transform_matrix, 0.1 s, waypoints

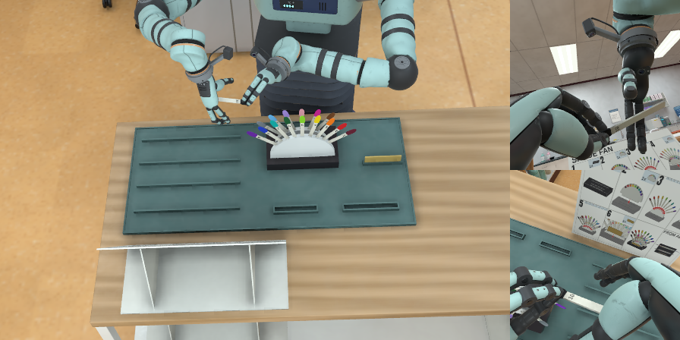R 550 -135 310, -52 36 -77, 82 -4 -57, 81, tips 13 -10 103, 20 89 104, 5 89 105. L 541 -90 305, 77 -51 -39, -55 -20 -81, 0, tips 14 -36 103, 18 -47 103, 3 -47 103. Base. Camera 1625 192 1605, -56 -14 -82, -17 98 -6
right matrix: 0.237 0.819 -0.523 0.550 0.930 -0.037 0.365 -0.135 0.279 -0.573 -0.771 0.310; gripper: 0.081; thumb: 0.013 -0.010 0.103; index: 0.020 0.089 0.104; middle: 0.005 0.089 0.105
left matrix: -0.342 -0.545 0.765 0.541 -0.834 -0.199 -0.515 -0.090 0.433 -0.814 -0.387 0.305; gripper: 0.000; thumb: 0.014 -0.036 0.103; index: 0.018 -0.047 0.103; middle: 0.003 -0.047 0.103
base: 0.000 0.000 0.000

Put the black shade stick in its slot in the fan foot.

right matrix: 0.243 0.815 -0.526 0.558 0.929 -0.040 0.367 -0.140 0.278 -0.578 -0.767 0.321; gripper: 0.070; thumb: 0.013 0.003 0.104; index: 0.020 0.081 0.105; middle: 0.005 0.080 0.105
left matrix: -0.341 -0.546 0.765 0.540 -0.841 -0.187 -0.508 -0.090 0.421 -0.816 -0.395 0.306; thumb: 0.014 -0.041 0.101; index: 0.018 -0.045 0.102; middle: 0.004 -0.044 0.101
base: 0.001 0.000 0.001
